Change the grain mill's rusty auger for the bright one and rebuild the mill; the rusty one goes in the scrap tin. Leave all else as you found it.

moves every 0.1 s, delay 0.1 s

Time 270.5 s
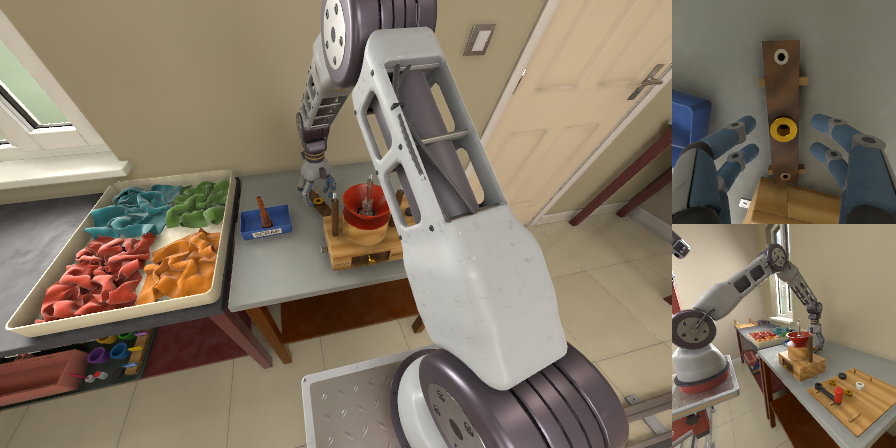C547 R484631407500600500584500555059t518463647i518537647m482538647r482462647e511511337

R500518499t500505500i500495500m500495500r500505500
R500517500t500505500i500495500m500495500r500505500
R500510500t500505500i500494500m500495500r500505500
R500505500t500505500i500494500m500495500r500505500
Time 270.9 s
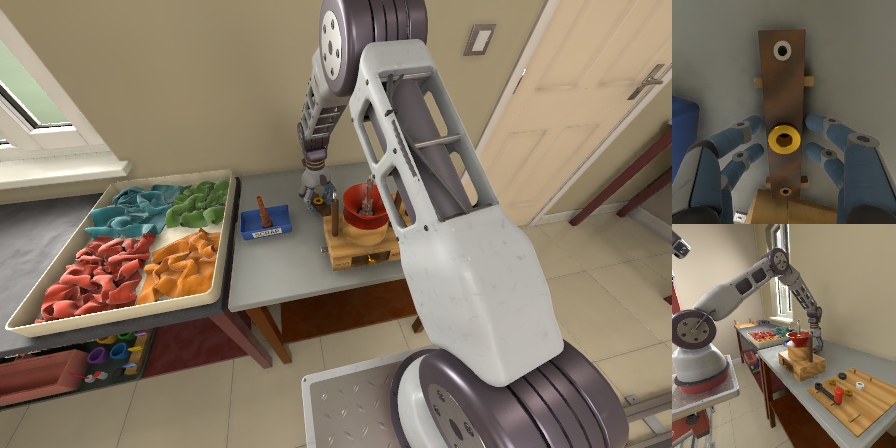C547 R484637406500600500583500556047t518469647i518532647m482532647r482468647e510514339

Rt500505500i500494500m500495500r500506500
R500500500t500505500i500494500m500495500r500506500
Rt500501500i500499500m500495500r500506500
Rt500506498i500491497m500492498r500508498
Rt500515495i500478492m500480493r500520493
Rt500523491i500467486m500469487r500531486
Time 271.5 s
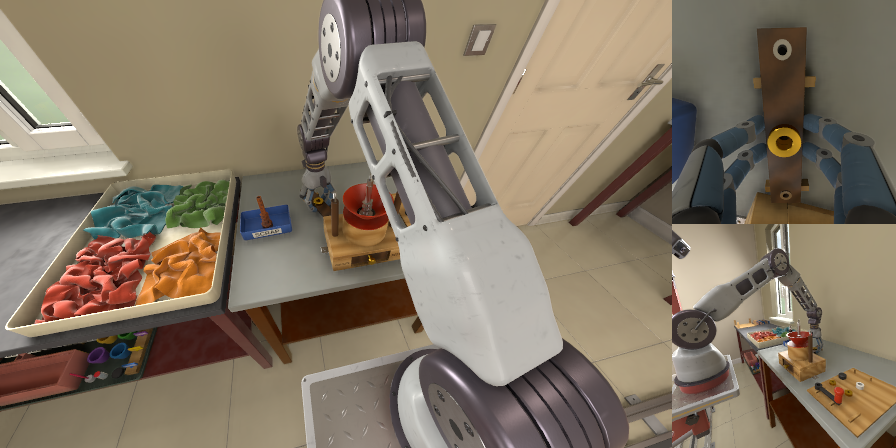C547 R484638406500600500583500556038t518473647i518527647m482527647r482473647e509515339

R500499500t500524490i500466485m500467486r500533485
R500498500t500523491i500466486r500532486
R500494500
R500490500
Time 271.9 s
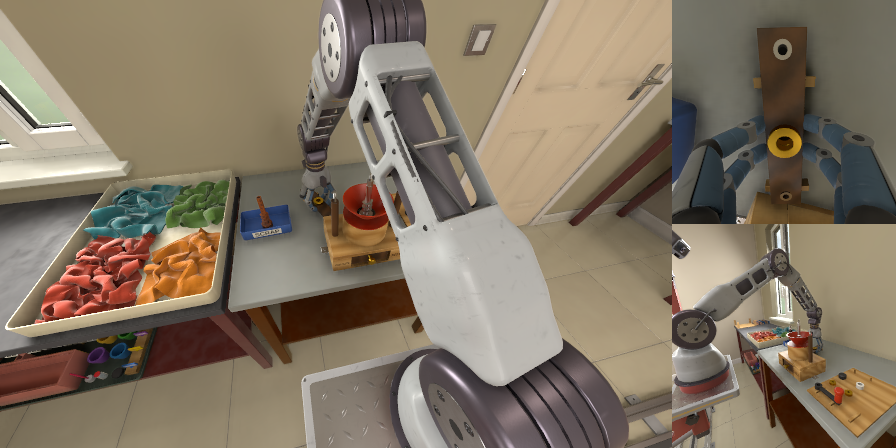C547 R484637406500600500583500556036t518475646i518527646m482526646r482475646e510514339

R500485500500498500500
R500481500500497500500
R501475500500495500500
R501470499500493500500
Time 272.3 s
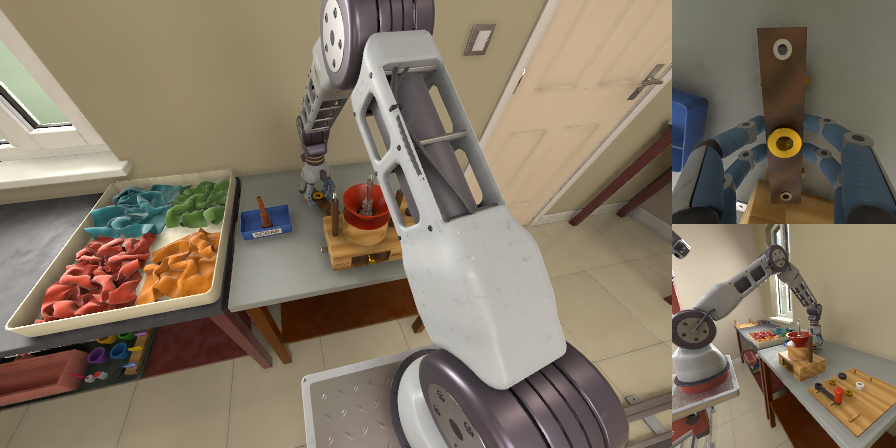C547 R484629406500600500581500559036t518475646i518527646m482526646r482475646e511510336

R502465498500490500500
R503460497500488500500
R505456495500486500500
R507452492500484500500
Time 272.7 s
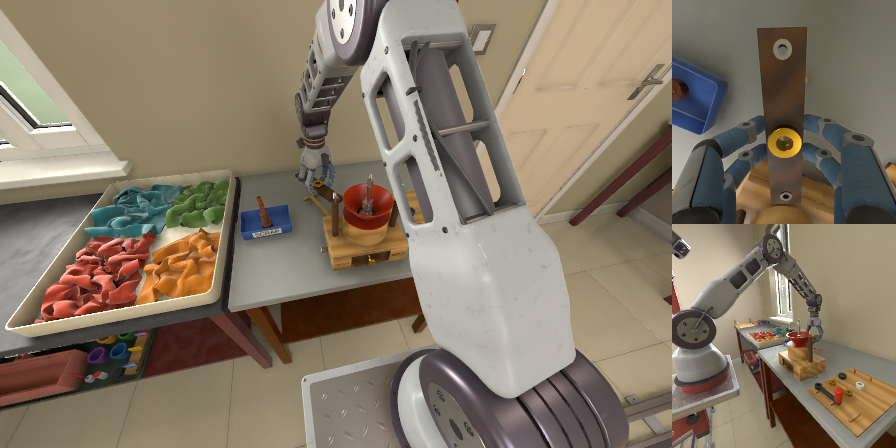C547 R485616405500600500572500570036t518475646i518527646m482526646r482475646e513504332

R510450488500483500500
R513450485499482500500
R516452481499482500500
R519454477499482500500
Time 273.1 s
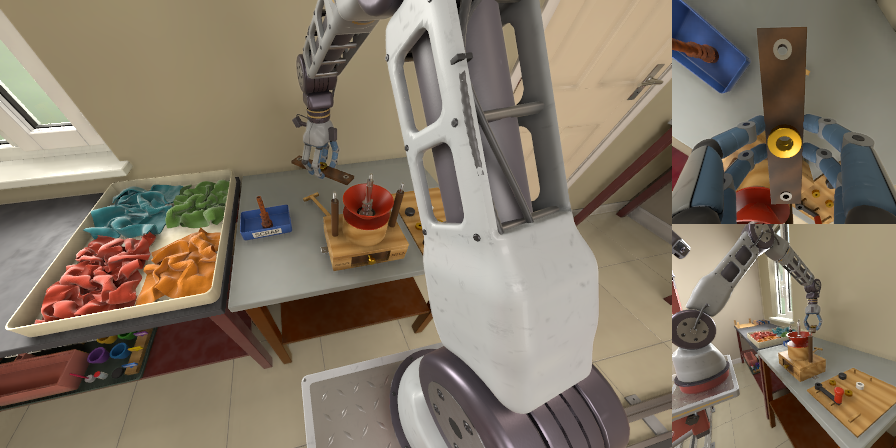C547 R490593398500600500549500587036t518475646i518527646m482526646r482475646e519489319

R523457472500482500500
R527462469500482500500
R529467466499482500500
R529473465499483499500
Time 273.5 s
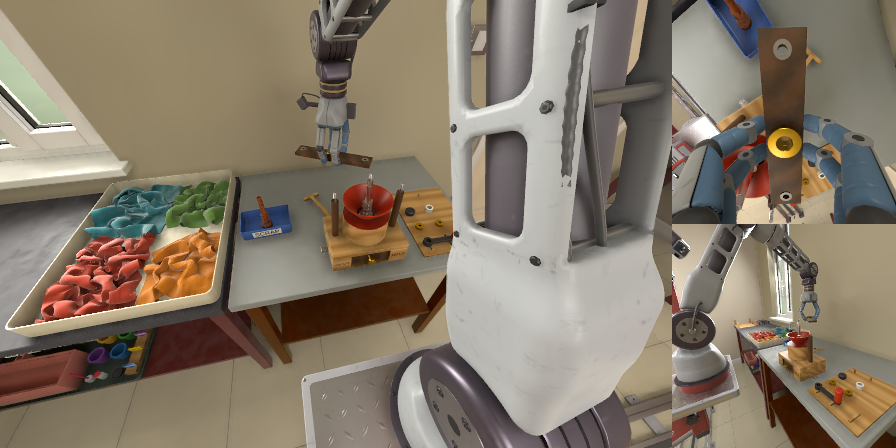C547 R500578387499600501528500596036t518475646i518527646m482526646r482475646e525480307

R529478465500483499500
R529482466500484500500
R526487470499485500500
R523492473499486500500
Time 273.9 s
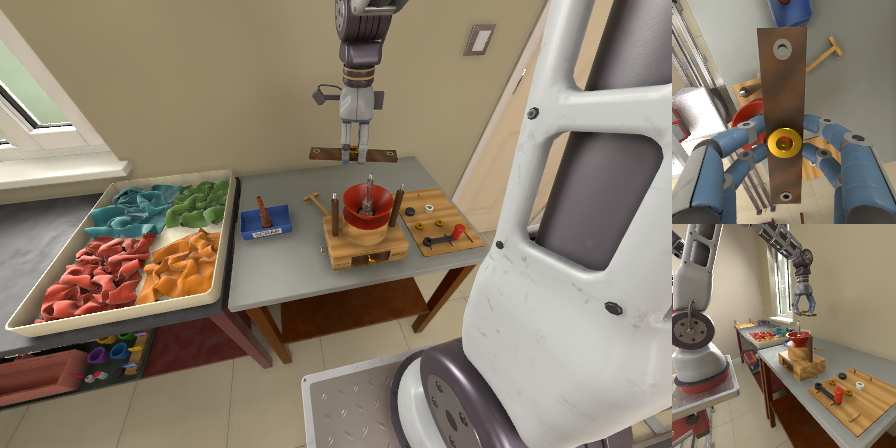C547 R512569373499600501504499600036t518475646i518526646m482526646r482475646e533472290

R518499478499487499500
R515503483500489499500
R509507489500491500500
R507506492500494500500
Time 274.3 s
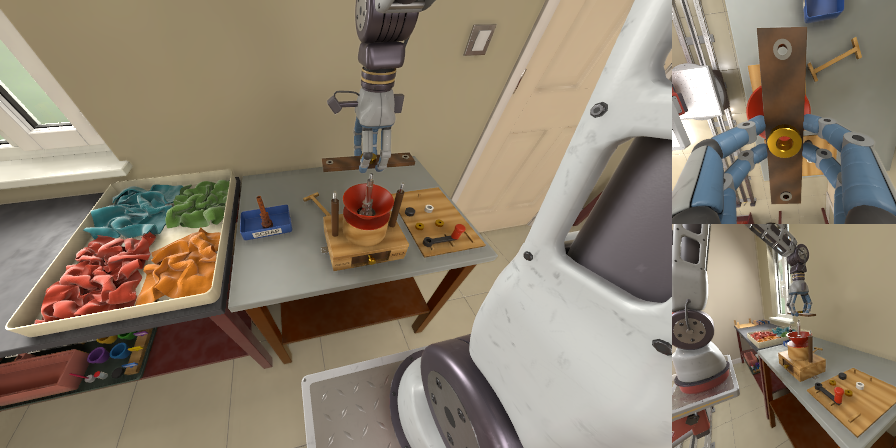C547 R519569364500600501486499599036t518475646i518527646m482526646r482475646e537469280

R504507496499496500500
R502505497499497500500
R500504499500498500500
hold
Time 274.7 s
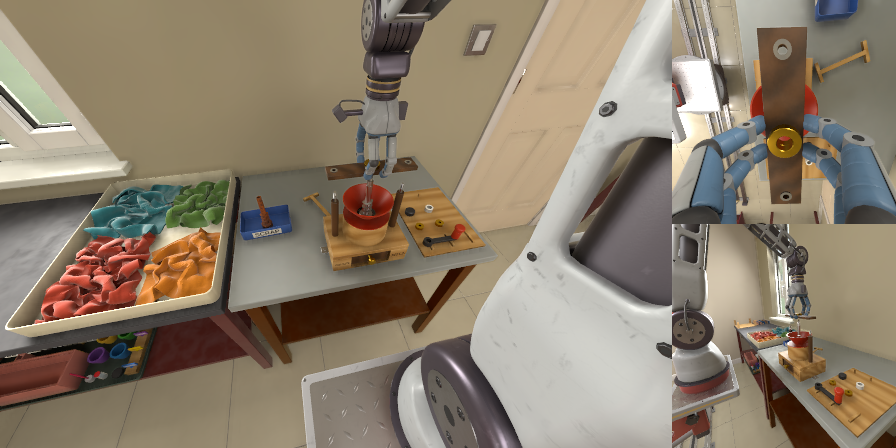C547 R520572362500600500480500598036t518475646i518527646m482526646r482475646e537469279

hold
R500500500
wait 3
R500501500
R501504500
R501508500
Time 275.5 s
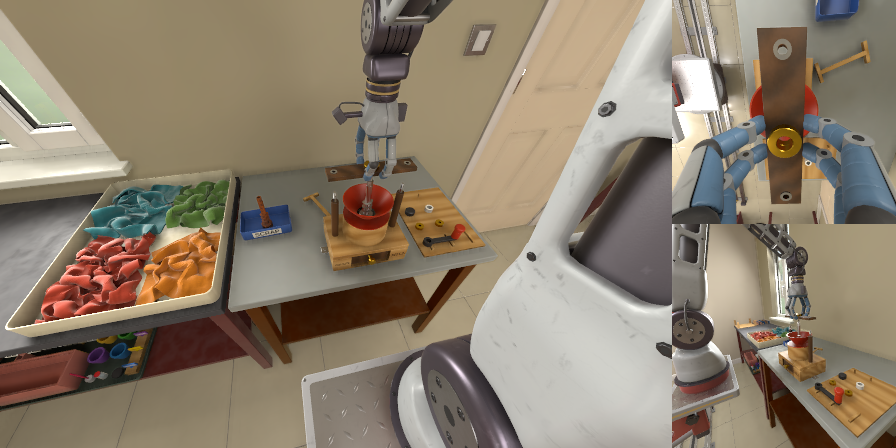C547 R520573362500600500479500598036t518475646i518527646m482526646r482475646e537469280

R501512500
R500513500
R500511499500499500500
R500508500
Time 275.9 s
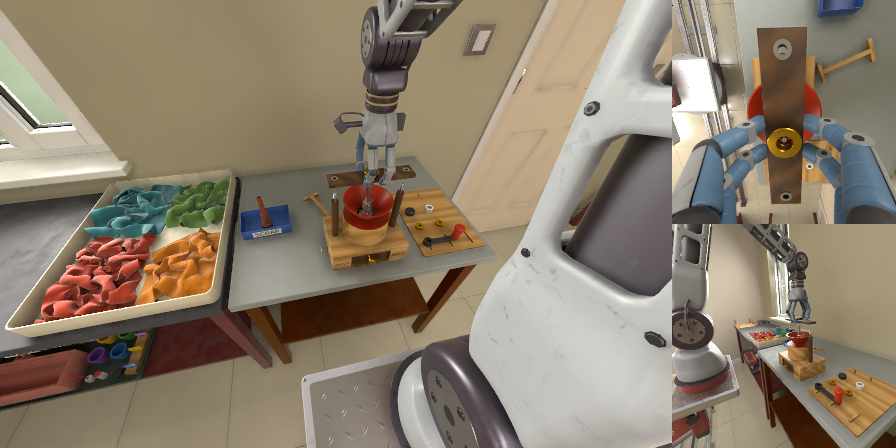C547 R521578362500600500479500598036t518475646i518527646m482526646r482475646e537469282

R500506500
hold
hold
R500500500
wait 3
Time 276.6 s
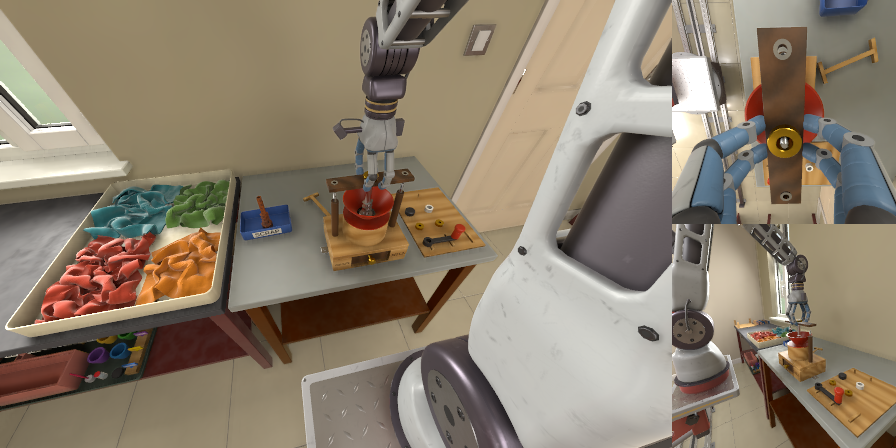C547 R521580362500600500479500598036t518475646i518527646m482526646r482475646e536470283

R500501500
R500503500
R500507500
R500510500
R500510500
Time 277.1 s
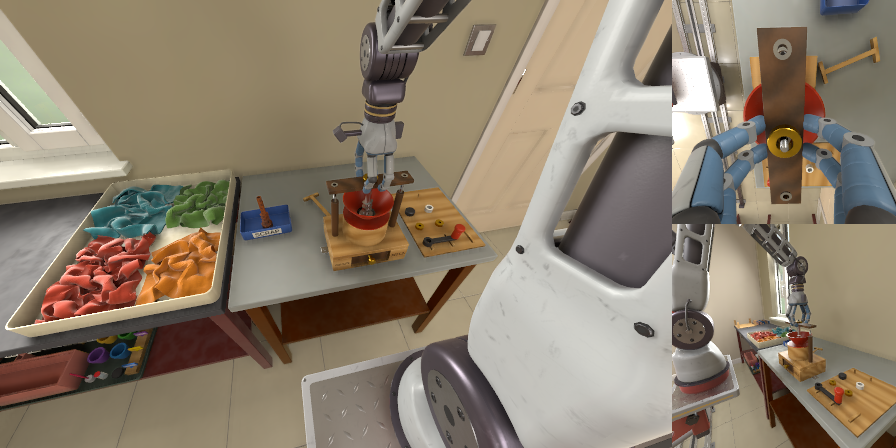C547 R521582362500600500479500598036t518475646i518527646m482526646r482475646e536470284

R500508500
R500507500
R500507499
R500506499
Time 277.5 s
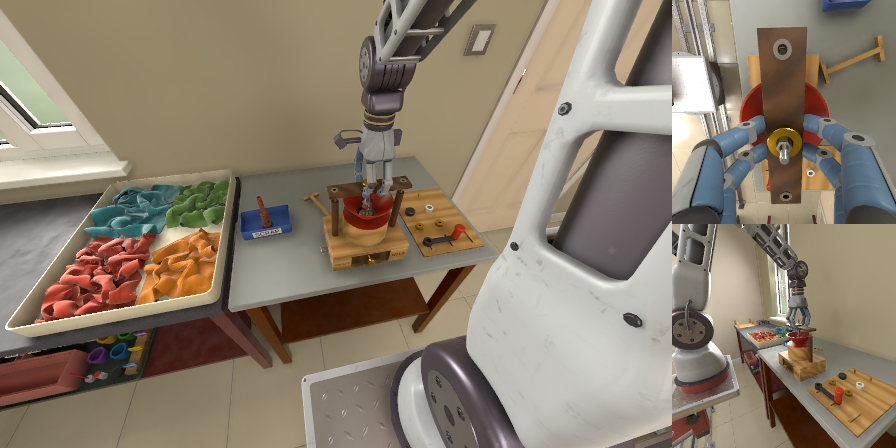C547 R521586363500600500479500598036t518475646i518527646m482526646r482475646e536470286

R500505500
hold
hold
hold
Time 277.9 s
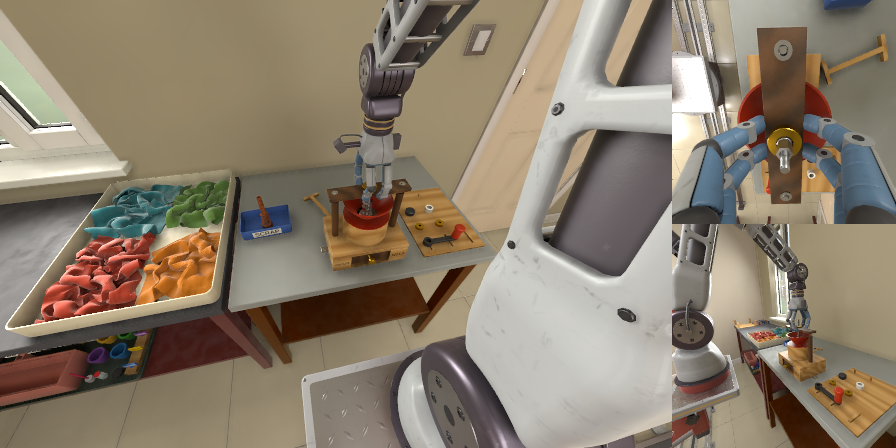C547 R521588362500600500479500598036t518475646i518527646m482526646r482475646e536471287

R501500501
hold
R501501501
R500502500
R500503500
